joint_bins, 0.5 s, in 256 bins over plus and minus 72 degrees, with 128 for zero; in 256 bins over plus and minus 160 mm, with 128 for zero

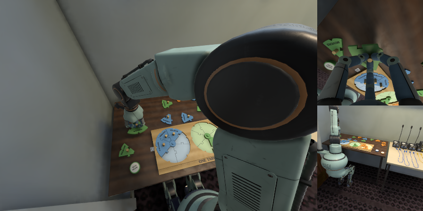R joints -33 13 105 -8 52 104, 378 244 862, 0 1 -100, 40 -92 -1, 7, tips 0 -12 145, 10 5 146, -10 5 146. Torso joints 121. Base. Head -13 50. Camera 65 193 1367, 63 -14 -76, -22 -98 0

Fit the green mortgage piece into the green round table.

147 113 148 131 121 48 0 128 128 128 128 128 128 128 128 128 128 128 128 128 128 128
